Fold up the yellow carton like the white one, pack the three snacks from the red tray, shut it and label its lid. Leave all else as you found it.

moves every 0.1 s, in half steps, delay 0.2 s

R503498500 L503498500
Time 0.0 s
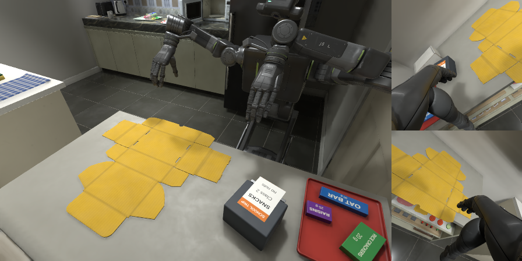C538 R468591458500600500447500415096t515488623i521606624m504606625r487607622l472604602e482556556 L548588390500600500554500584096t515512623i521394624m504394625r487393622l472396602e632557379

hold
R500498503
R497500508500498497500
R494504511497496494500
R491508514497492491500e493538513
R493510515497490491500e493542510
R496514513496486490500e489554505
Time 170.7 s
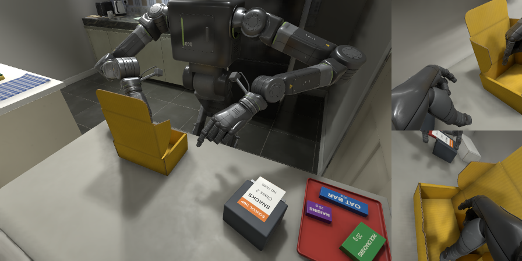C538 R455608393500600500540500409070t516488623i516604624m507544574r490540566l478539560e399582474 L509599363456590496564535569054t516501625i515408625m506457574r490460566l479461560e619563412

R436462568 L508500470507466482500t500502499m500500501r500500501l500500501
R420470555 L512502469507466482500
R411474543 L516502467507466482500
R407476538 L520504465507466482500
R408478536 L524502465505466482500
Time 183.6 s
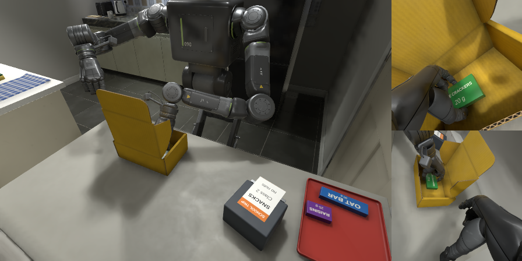C538 R411590420500600500541500409071t515488623i515606624m507544574r490540566l478539560e380565512 L464629384500600500544500590035t515487624i515418625m506455563r490458556l478458551e553597402

Lm500502508r500503505l501502506
Lm500500506r500501506l500501504
L502484500m500499504
L502460500498500502500m500499503r500499503l500500502
L504430502494500504500r500500502
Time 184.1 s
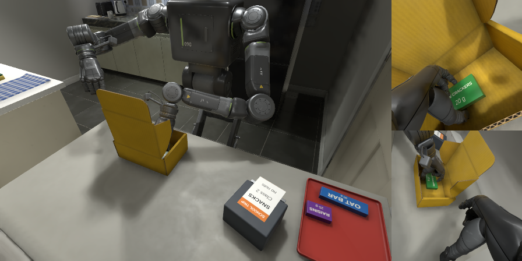C538 R411590420500600500541500409071t515488623i515606624m507544574r490540566l478539560e380565512 L464629383500600500544500590042t515493624i515414625m506457571r490460562l478460556e553597402

L504406504492500504500
L513402519488500505500r500500501l500500501e489474477
L531412544486500507500
L559434544486500507500
L585460519l501500501
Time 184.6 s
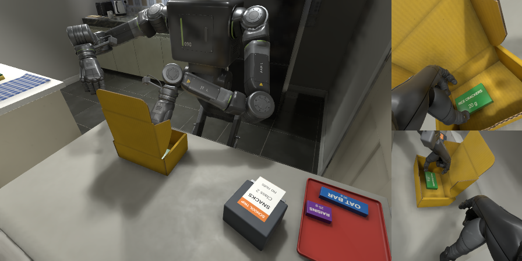C538 R411590420500600500541500409071t515488623i515606624m507544574r490540566l478539560e380565512 L465611385497600493544507589043t515493624i515414625m506456574r490460565l478460558e551593398

L603482490496500502500
L604494466l501501501e618478501
L597500448502500500500e622466503
L586500431504500498500e612458507
L573500418e596456510
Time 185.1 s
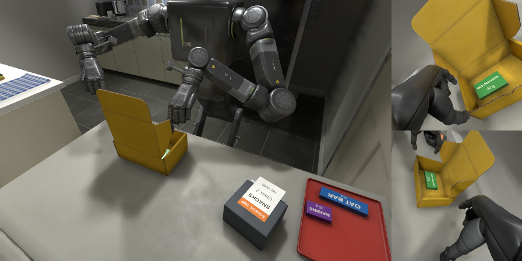C538 R411590420500600500541500409071t515488623i515606624m507544574r490540566l478539560e380565512 L486601387493599486544516589043t515493624i515414625m506456574r490460566l479461559e571590397

L562498410502500498500
L560498407504500498500
L564498408504500498500
L569498414504500498500
L577498421
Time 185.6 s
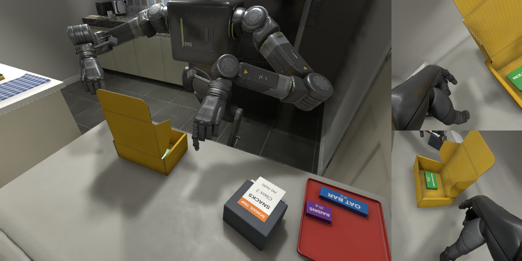C538 R411590420500600500541500409071t515488623i515606624m507544574r490540566l478539560e380565512 L505602365495599489544512589043t515493624i515414625m506456574r490460566l479461560e595579399

L584496431502498498500
L592496440502498498500
L595498448502500498500
L601498456
L605498462502500500500
